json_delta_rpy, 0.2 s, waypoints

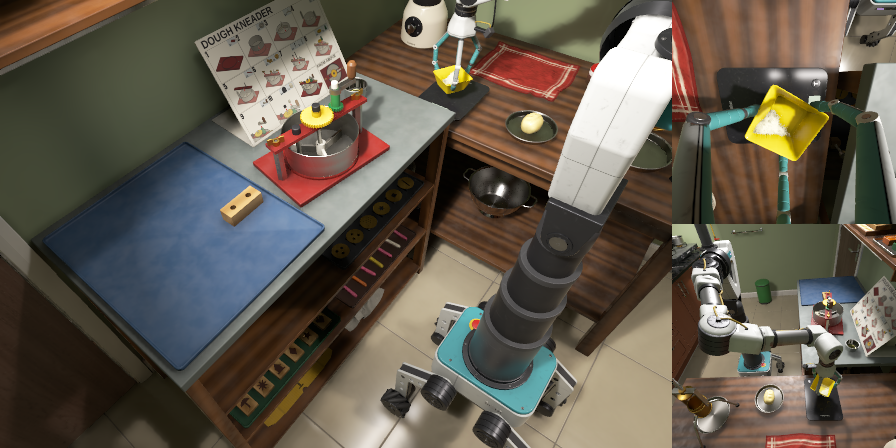R 512 -509 853, 1 2 -100, 51 86 2, 84, tips 0 -43 199, 45 24 199, -44 24 199. Base. Camera -15 664 1677, 42 -47 -78, -78 -63 -5

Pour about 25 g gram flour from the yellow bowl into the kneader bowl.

{"arm": {"position": {"x": -9.0, "y": 58.6, "z": 28.3}, "rotation": {"roll": 0.1, "pitch": 0.0, "yaw": -4.8}, "grip": 0.40, "thumb": {"thumb_x": 0.0, "thumb_y": 7.2, "thumb_z": -0.4}, "index": {"index_x": -14.9, "index_y": -6.9, "index_z": -1.8}, "middle": {"middle_x": 14.9, "middle_y": -6.5, "middle_z": -1.1}}, "base": {"forward": 0.0, "left": -0.1, "turn_left": 0.0}}
